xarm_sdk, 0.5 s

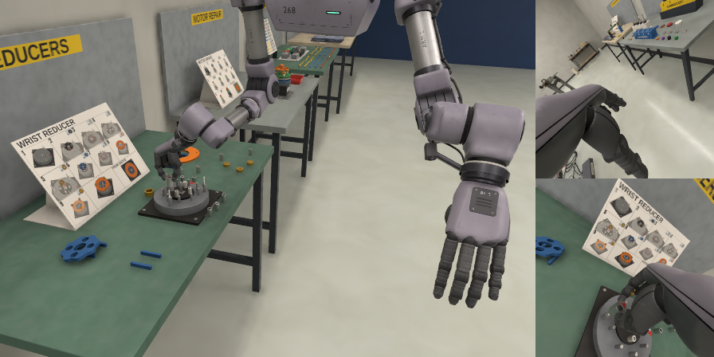R 308 -341 148, 1 0 -100, -4 -100 0, 8, tips 14 30 124, 22 61 125, 5 45 62, -12 43 56, -28 40 51. L 593 425 300, 0 0 -100, -100 0 0, 96, tips 15 12 123, 26 -105 124, 5 -106 125, -16 -106 122, -40 -102 103. Base. Camera 1140 360 692, -81 -36 -46, -42 91 3
right.set_servo_cartesian([308.1, -340.9, 147.8, -180.0, -0.3, -2.4])
right.set_gripper_position(71)
right.move_thumb(14.2, 29.9, 123.9)
right.move_index(21.7, 60.7, 125.2)
right.move_middle(5.0, 45.1, 62.1)
right.move_ring(-11.8, 42.6, 55.6)
right.move_little(-27.7, 39.7, 50.7)
left.set_servo_cartesian([592.6, 424.6, 299.8, -180.0, 0.0, -90.0])
left.set_gripper_position(850)
left.move_thumb(15.0, 12.0, 123.1)
left.move_index(25.9, -105.4, 124.4)
left.move_middle(5.0, -106.2, 125.3)
left.move_ring(-16.1, -106.3, 121.7)
left.move_little(-39.7, -102.0, 103.2)
base.move(0.0, 0.0, 0.0)

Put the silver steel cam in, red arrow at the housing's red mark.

right.set_servo_cartesian([269.6, -350.7, 158.2, -180.2, 0.2, -24.1])
right.set_gripper_position(0)
right.move_thumb(15.9, 39.9, 121.5)
right.move_index(20.7, 49.9, 121.3)
right.move_middle(5.0, 45.2, 62.1)
right.move_ring(-11.5, 41.8, 56.3)
right.move_little(-27.4, 39.8, 50.6)
left.set_servo_cartesian([592.5, 424.7, 299.9, -180.0, 0.0, -90.0])
